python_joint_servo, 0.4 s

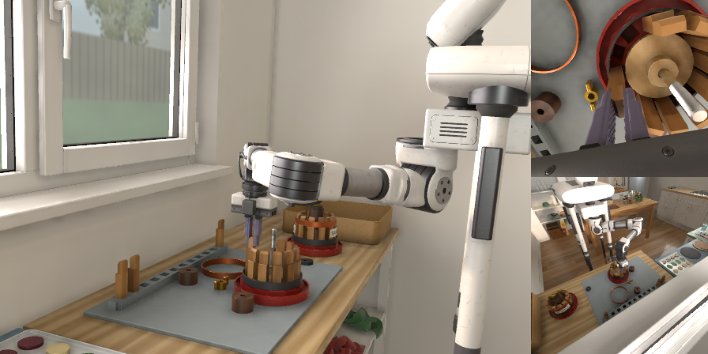R joints -61 95 87 122 84 89 29, 653 -4 140, 1 0 -100, -100 0 -1, 11. Torso joints 666. Base. Camera 147 1206 494, 36 -92 -14, -93 -37 5
arm.servo_j([-1.056, 1.663, 1.519, 2.123, 1.472, 1.562, 0.506])
arm.gripper.move(0.011)
torso.move(0.666)
base.move(0.000, 0.000, 0.000)

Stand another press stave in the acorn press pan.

arm.servo_j([-1.057, 1.645, 1.554, 2.129, 1.506, 1.542, 0.502])
arm.gripper.move(0.000)
